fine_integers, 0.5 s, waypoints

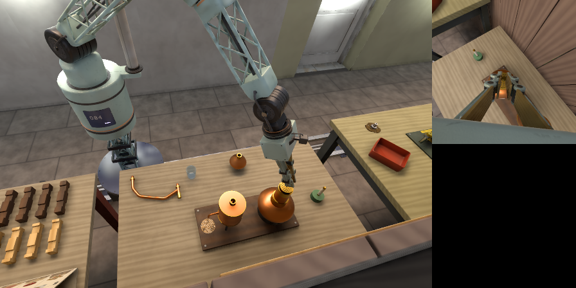R 736 749 309, 31 33 -89, 73 -69 0, 12. Base. Camera 1067 343 1027, -60 19 -78, 24 97 5
73606,74911,30944,-26524,-11395,-6300,1229,0,0,0

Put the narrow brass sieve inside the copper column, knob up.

73682,75099,29730,-26532,-11367,-6458,916,0,12,0
